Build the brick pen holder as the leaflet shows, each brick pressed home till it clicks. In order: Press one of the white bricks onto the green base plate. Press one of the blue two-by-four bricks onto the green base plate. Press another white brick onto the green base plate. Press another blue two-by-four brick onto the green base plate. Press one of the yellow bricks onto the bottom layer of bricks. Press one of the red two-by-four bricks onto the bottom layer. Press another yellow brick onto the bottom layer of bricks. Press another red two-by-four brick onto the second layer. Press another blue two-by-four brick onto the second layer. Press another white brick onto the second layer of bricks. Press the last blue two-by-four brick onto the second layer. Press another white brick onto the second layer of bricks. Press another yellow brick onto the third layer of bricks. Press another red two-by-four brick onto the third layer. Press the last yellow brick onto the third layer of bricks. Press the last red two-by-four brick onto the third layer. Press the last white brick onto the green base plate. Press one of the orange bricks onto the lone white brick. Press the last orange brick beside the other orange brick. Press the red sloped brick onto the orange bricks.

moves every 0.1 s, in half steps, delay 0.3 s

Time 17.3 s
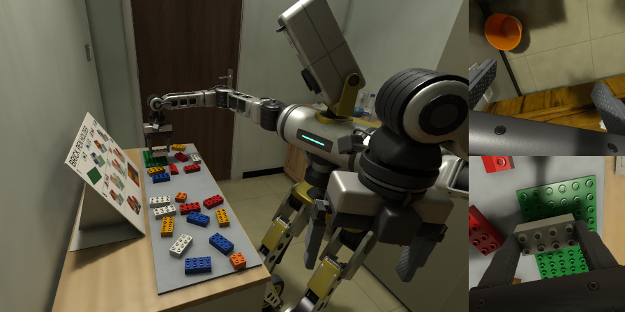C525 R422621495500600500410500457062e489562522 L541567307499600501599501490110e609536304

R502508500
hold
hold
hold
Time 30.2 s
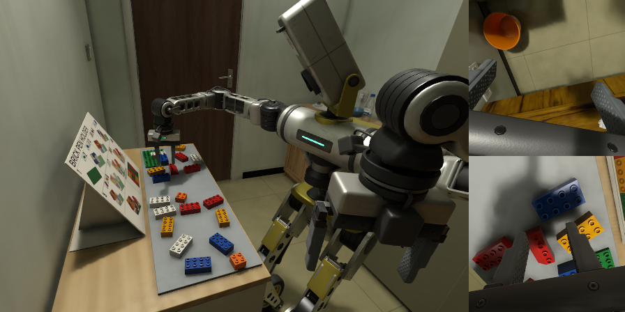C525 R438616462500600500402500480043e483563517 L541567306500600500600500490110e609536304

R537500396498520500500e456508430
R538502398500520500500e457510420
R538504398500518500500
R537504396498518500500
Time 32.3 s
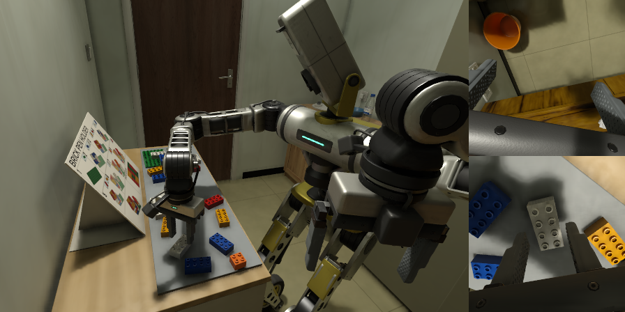C525 R470622373500600500407500538043e463571444 L541567306500600500600500490110e609536304

R500520498
R500508500
R500502500
R500500500500500500460
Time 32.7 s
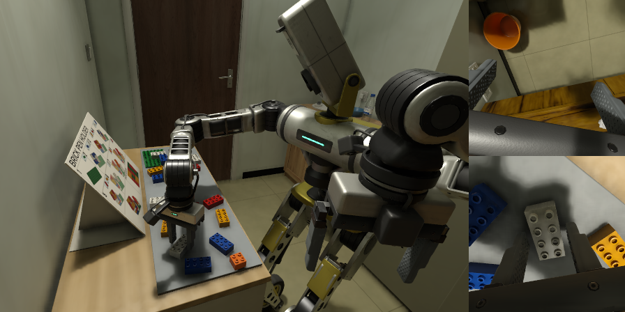C525 R470628373500600500407500537043e464574445 L541567306500600500600500490110e609536304

R500500500500500500460
R500500500500500500460
R500500500500500500490
R500498500500500500490
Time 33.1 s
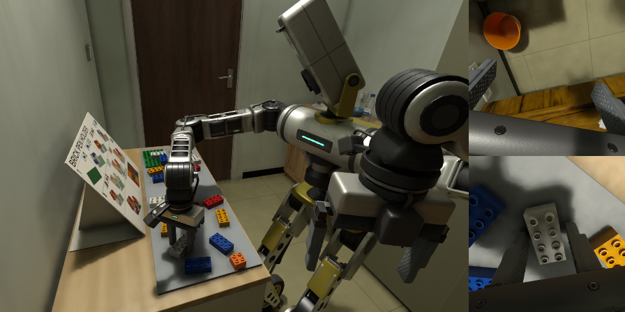C525 R470629372500600500407500537043e464574444 L541567306500600500600500490110e609536304

R500486500500504500490
R497470506500508500500
R487464528500510500500
R477468551500514500500e486476554
R465474572500518500500e486480574
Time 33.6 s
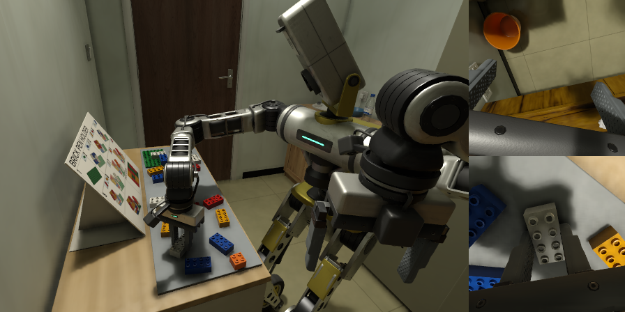C525 R470628372500600500407500538030e464574444 L541567306500600500600500490110e609536304

R459478585500518500500
R457482591500516500500
R457486593502516500500
R457488593502516500500
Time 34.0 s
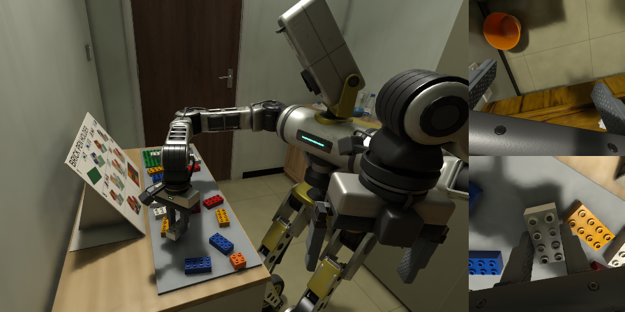C525 R465621383499600500412500547030e461569455 L541568306500600500600500490110e609536304

R457492591500518500500
R455494591500518500500
R455494593500516500500
R457494593500516500500
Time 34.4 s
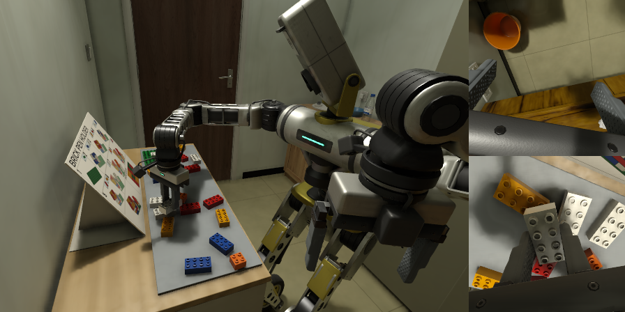C525 R457618401499600500418500557030e462568475 L541567306500600500600500490110e609536304

R457494591502516500500
R455496591502518500500
R455498593500518500500
R455498593500516500500
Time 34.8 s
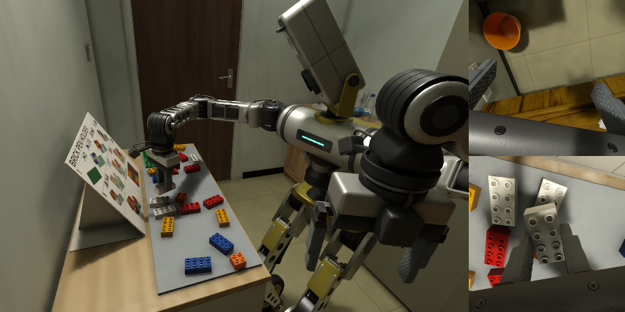C525 R446616424500600499427500568030e467567493 L541567306500600500600500490110e609536304

R457500591500516500500
R457500591500518500500
R455500593502518500500
R455504593502516500500
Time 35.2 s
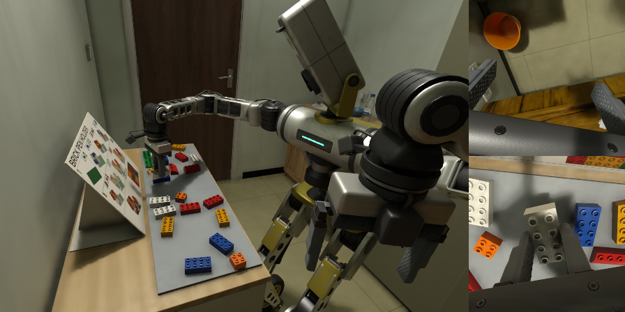C525 R436615445500600499437500577030e474565506 L541567306500600500600500490110e609536304

R457506591500516500500
R459508587500518502500
R462510578500516502500
R472514559502514500500
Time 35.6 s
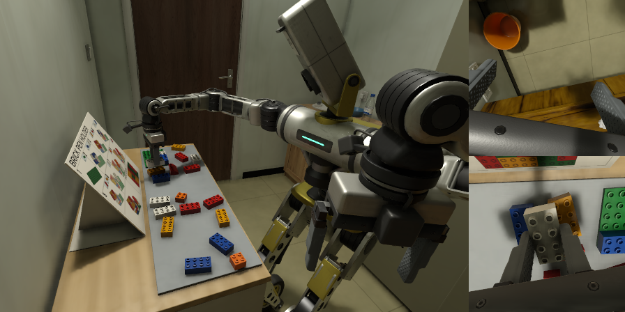C525 R426616465500600500447500585030e480564514 L541567306500600500600500490110e609536304

R482516538502512500500
R490516519
R497512506
R500508500
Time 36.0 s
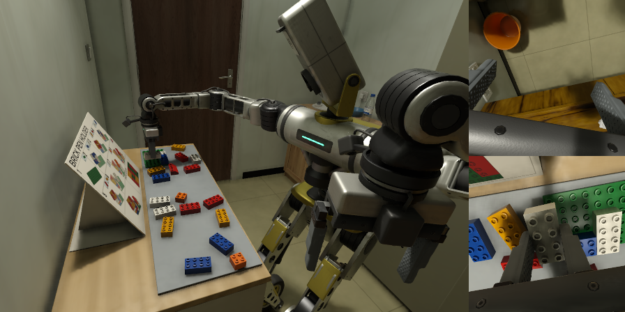C525 R419618482500600499458501591030e482564516 L541567306500600500600500490110e609536304

hold
R500502498
hold
hold
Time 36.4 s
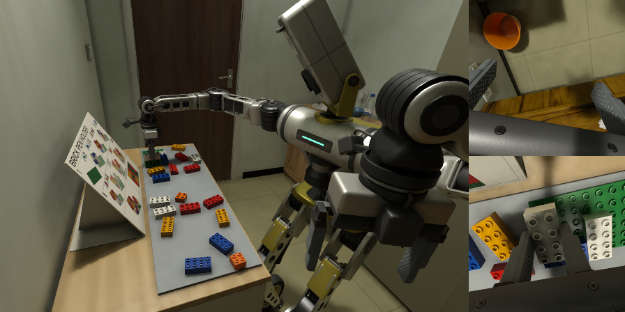C525 R417621485500600500461500592030e482564516 L541567306500600500600500490110e609536304

hold
R502510500
R502522500
R502522500
R502518500
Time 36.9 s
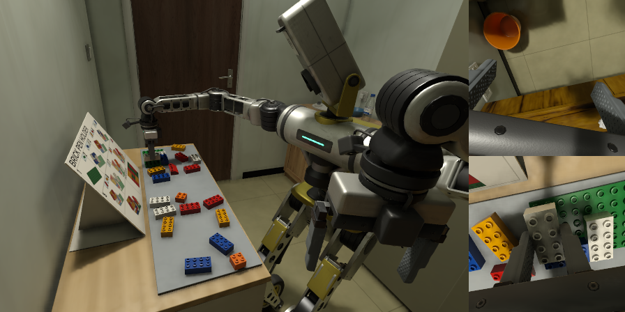C525 R417621484500600500461500592030e482564516 L541567306500600500600500490110e609536304

R502514500
R500510500
R500512500
R500518500
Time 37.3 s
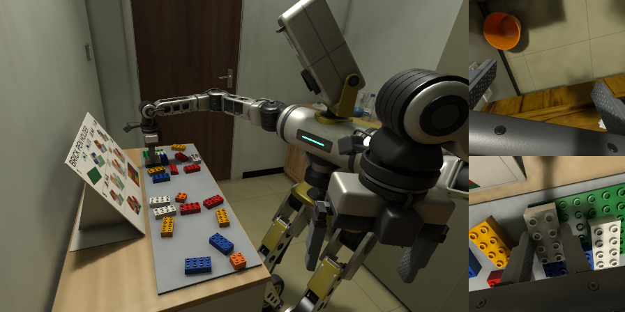C525 R418625484500600500461500592030e482565516 L541567306500600500600500490110e609536304

R500526500
R500532500
R500520500500500498500
R502506500
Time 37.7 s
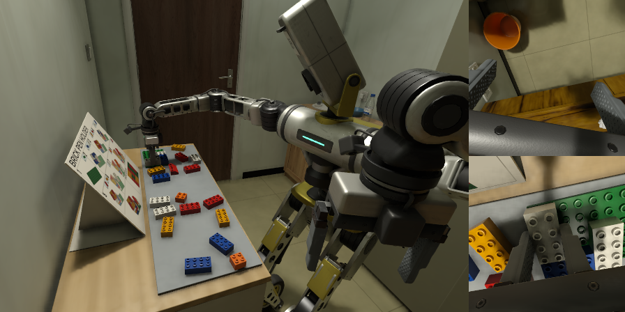C525 R418627484499600500461500592030e482565516 L542567306500600500600500490110e609536304

R502504500
hold
hold
R500502500
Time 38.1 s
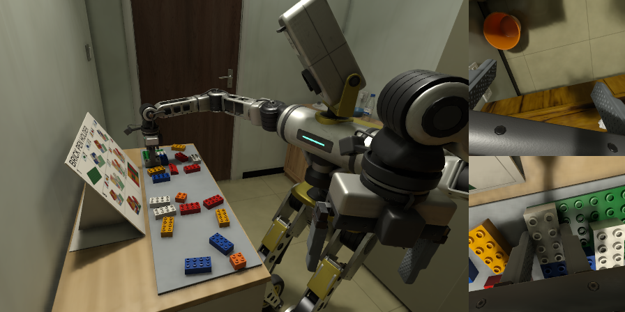C525 R418628484500600500461500592030e482565516 L541568306500600500600500490110e609536304

R500502500500500498510
hold
hold
hold
R500498500500500500503
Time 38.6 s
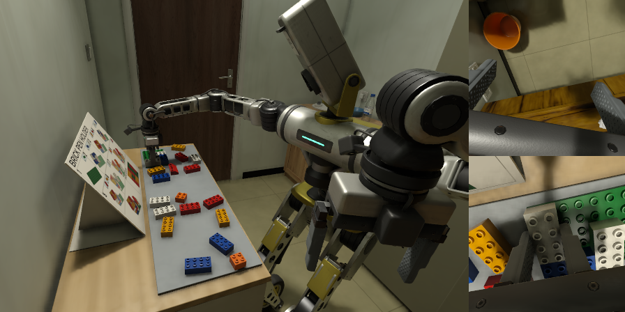C525 R418628484500600500461500592030e482565516 L541567306500600500600500490110e609536304

R500486500
R502470498
R507456487500502500500
R515454470
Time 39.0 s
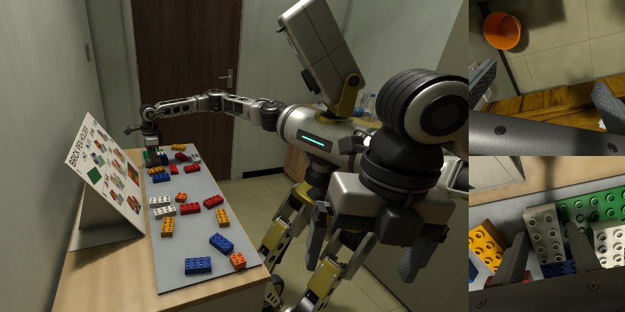C525 R418628484500600500461500592043e482565516 L541567306500600500600500490110e609536304

R528466443500504500500
R540480419500504500500
R543488409500504500500
R545492409500504500500e480498482
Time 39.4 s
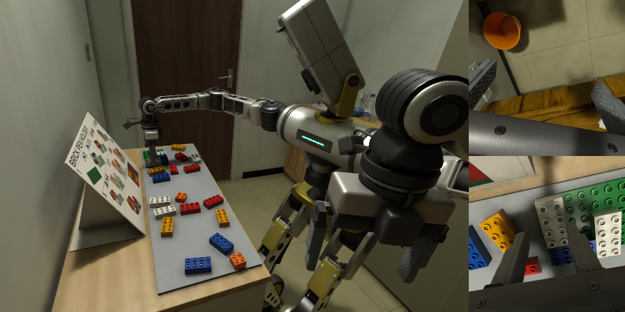C525 R419619481500600500462500592043e483564516 L541567306500600500600500490110e609536304

R545496409500504500500e475496476
R545496409498504498500
R545498409498506498500
R545498409500506500500
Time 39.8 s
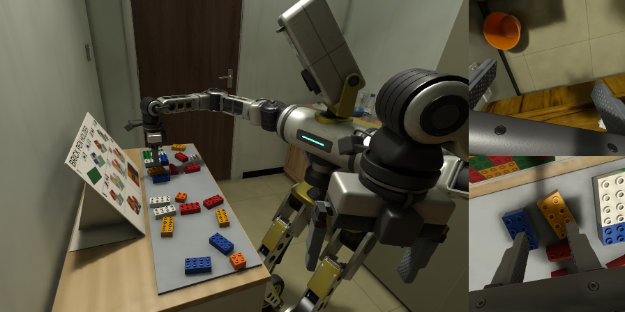C525 R429616462500600500465500594043e480564513 L541567306500600500600500490110e609536304

R545500409500504500500
R545500409500504500500
R545500411500504500500
R543500411500504498500
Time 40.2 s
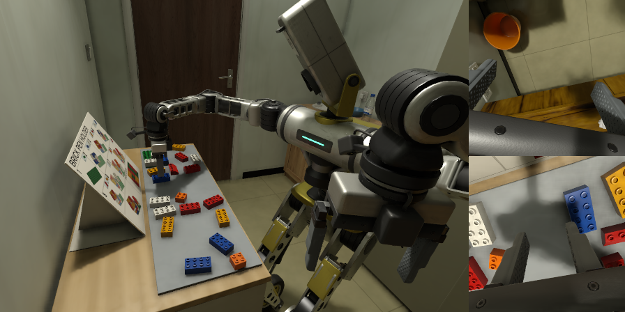C525 R437615445500600500468500595043e473565505 L541567306500600500600500490110e609536304

R543502409498504498500e473502430
R545502409498506500500e476502426
R545502409e479504418
R543504409500504500500e483502415
